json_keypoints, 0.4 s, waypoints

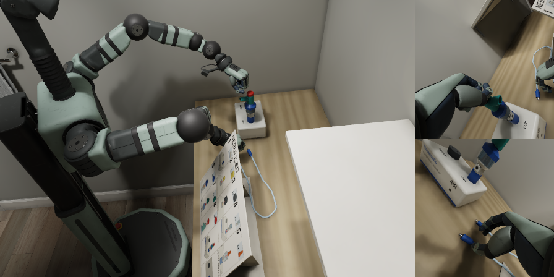R 544 -116 849, 7 9 -99, 98 -20 5, 27, tips 13 20 105, 19 59 105, 5 60 105, -8 34 55. L 644 -12 1024, 6 -25 -96, -59 77 -24, 0, tips 29 -55 86, 17 -35 53, 5 -34 54, -8 -32 50. Base. Camera 220 -884 1755, 20 68 -70, 91 -39 -12
{"right": {"points": [535.9, -126.7, 968.5, 520.9, -110.9, 848.2, 566.9, -120.4, 850.4], "thumb": [12.9, 19.8, 104.5], "index": [19.5, 59.1, 105.4], "middle": [5.2, 59.8, 105.4], "ring": [-8.3, 33.8, 55.2]}, "left": {"points": [636.2, 18.6, 1139.8, 638.0, -4.3, 1021.6, 649.9, -19.6, 1026.5], "thumb": [29.3, -54.8, 85.8], "index": [17.1, -35.0, 53.4], "middle": [4.7, -33.5, 54.0], "ring": [-8.0, -31.7, 49.7]}, "base": [0.0, 0.0, 0.000]}

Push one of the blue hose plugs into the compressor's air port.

{"right": {"points": [536.4, -126.7, 968.5, 521.2, -110.6, 848.1, 567.7, -120.2, 850.4], "thumb": [13.0, 19.2, 104.6], "index": [19.5, 59.4, 105.4], "middle": [5.2, 60.1, 105.8], "ring": [-8.3, 33.8, 54.6]}, "left": {"points": [642.3, 7.0, 1129.6, 656.1, -12.0, 1011.5, 667.9, -27.1, 1017.0], "thumb": [29.2, -55.3, 86.1], "index": [16.8, -34.8, 53.3], "middle": [4.7, -32.8, 54.3], "ring": [-8.0, -31.7, 49.6]}}
